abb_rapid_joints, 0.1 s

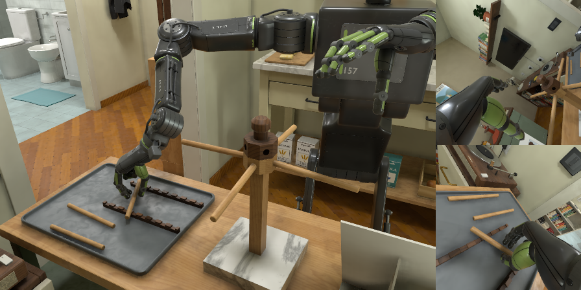R joints 87 81 -119 99 44 -68 111, 393 -561 855, -1 -1 -100, 29 -96 0, 18, tips 15 30 124, 24 63 125, 6 62 125, -10 41 63, -22 40 57. L joints -66 146 81 111 50 -28 45, 515 -57 1224, 55 -34 -76, -30 77 -56, 96, tips 15 12 123, 21 -106 124, 4 -106 125, -13 -107 122, -28 -104 102. Torso joints 458. Base. Camera 1123 -86 1430, -84 -27 -46, -30 96 -3
T_ROB_R: MoveAbsJ [87.5,81.0,-118.7,99.2,43.6,-68.3,111.3], vmax, fine, tool0;
T_ROB_R: g_MoveTo 18.1;
T_ROB_R: Set_thumb [15.0,29.8,124.5];
T_ROB_R: Set_index [23.8,63.3,125.4];
T_ROB_R: Set_middle [6.0,62.4,125.0];
T_ROB_R: Set_ring [-9.7,41.0,62.9];
T_ROB_R: Set_little [-21.9,40.1,57.2];
T_ROB_L: MoveAbsJ [-66.0,146.4,81.4,110.8,50.0,-28.3,44.6], vmax, fine, tool0;
T_ROB_L: g_MoveTo 96.0;
T_ROB_L: Set_thumb [15.0,12.0,123.1];
T_ROB_L: Set_index [21.1,-105.7,124.2];
T_ROB_L: Set_middle [4.0,-106.2,125.3];
T_ROB_L: Set_ring [-12.6,-106.9,121.5];
T_ROB_L: Set_little [-28.2,-104.4,102.2];
Set_torso [457.6];
Set_base [0.0,0.0,0.0];

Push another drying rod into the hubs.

T_ROB_R: MoveAbsJ [87.3,82.2,-118.7,100.1,42.9,-68.2,111.3], vmax, fine, tool0;
T_ROB_R: g_MoveTo 17.2;
T_ROB_R: Set_thumb [14.6,30.6,124.3];
T_ROB_R: Set_index [23.6,63.6,125.1];
T_ROB_R: Set_middle [5.9,62.4,124.8];
T_ROB_R: Set_ring [-9.8,41.1,64.4];
T_ROB_R: Set_little [-21.8,40.1,58.4];
